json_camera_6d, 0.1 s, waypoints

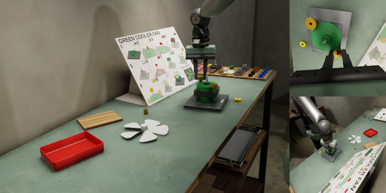R 223 -81 1124, 7 94 33, -97 -2 26, 22. Base. Camera 404, -7 -94 -33
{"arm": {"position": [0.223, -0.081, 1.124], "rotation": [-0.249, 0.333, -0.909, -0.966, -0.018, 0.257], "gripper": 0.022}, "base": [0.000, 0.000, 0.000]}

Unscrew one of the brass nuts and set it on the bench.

{"arm": {"position": [0.223, -0.082, 1.124], "rotation": [0.308, 0.289, -0.907, -0.949, 0.156, -0.273], "gripper": 0.000}, "base": [0.000, 0.000, 0.000]}
